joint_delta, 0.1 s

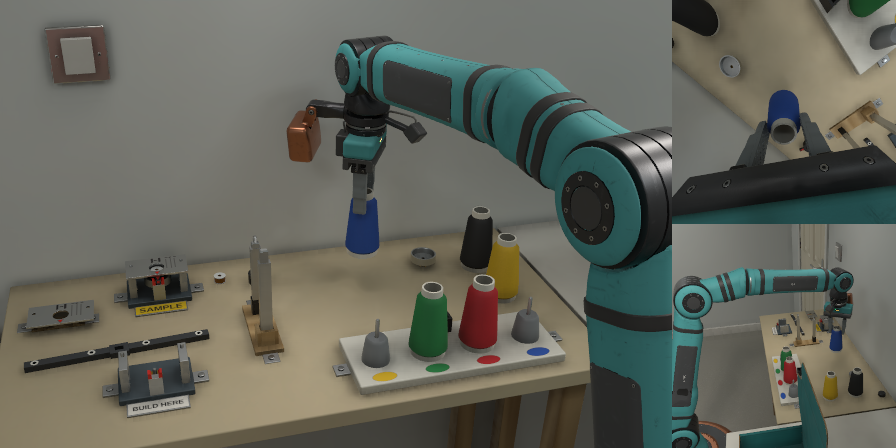R joints 8 11 86 0 83 -50, 768 -95 163, 0 1 -100, -68 74 1, 43. Camera -184 581 734, 74 -48 -47, -54 -84 1

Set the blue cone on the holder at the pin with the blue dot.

R539462524496513586494
